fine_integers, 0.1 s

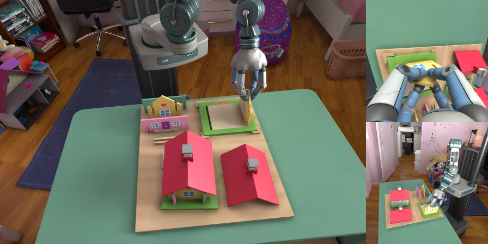R 492 183 119, 39 -10 -92, 44 -85 28, 6, tips 0 -12 155, 12 0 156, 0 13 156, -13 0 155. Camera 970 -201 683, -61 19 -77, 35 94 -5
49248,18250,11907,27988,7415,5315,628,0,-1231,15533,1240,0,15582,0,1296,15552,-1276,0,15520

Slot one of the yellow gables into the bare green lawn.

49297,18191,11577,27988,7433,5229,680,0,-1454,15540,1461,0,15589,0,1518,15559,-1499,0,15527
